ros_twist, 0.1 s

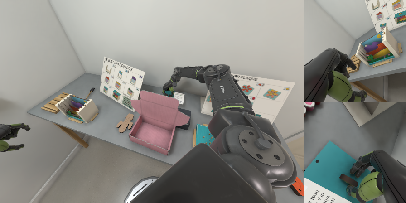R 525 -516 32, -21 -22 -95, 76 57 -30, 26, tips 15 27 125, 24 67 126, 6 67 125, -10 40 66, -21 39 59. L 545 289 195, 38 -10 -92, -81 45 -38, 34, tips 15 -13 125, 15 -80 126, 6 -44 74, -10 -40 66, -21 -39 59. Base. Head -34 46. Camera 90 -46 600, 57 -39 -72, -56 -83 0

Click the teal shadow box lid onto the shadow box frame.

right_twist: {linear: {x: 0.031, y: 0.025, z: -0.013}, angular: {x: 0.32, y: -0.31, z: 0.00}}
right_gripper: {position: 0.026}
right_thumb: {thumb_x: 0.000, thumb_y: 0.000, thumb_z: 0.000}
right_index: {index_x: 0.000, index_y: 0.000, index_z: 0.000}
right_middle: {middle_x: 0.000, middle_y: 0.000, middle_z: 0.000}
right_ring: {ring_x: 0.000, ring_y: 0.000, ring_z: 0.000}
right_little: {little_x: 0.000, little_y: 0.000, little_z: 0.000}
left_twist: {linear: {x: 0.000, y: 0.000, z: 0.000}, angular: {x: 0.00, y: 0.00, z: 0.00}}
left_gripper: {position: 0.034}
left_thumb: {thumb_x: 0.000, thumb_y: 0.000, thumb_z: 0.000}
left_index: {index_x: 0.000, index_y: 0.000, index_z: 0.000}
left_middle: {middle_x: 0.000, middle_y: 0.000, middle_z: 0.000}
left_ring: {ring_x: 0.000, ring_y: 0.000, ring_z: 0.000}
left_little: {little_x: 0.000, little_y: 0.000, little_z: 0.000}
cmd_vel: {linear: {x: 0.000, y: 0.000}, angular: {z: 0.00}}
head: {pan: 0.00, tilt: 0.00}
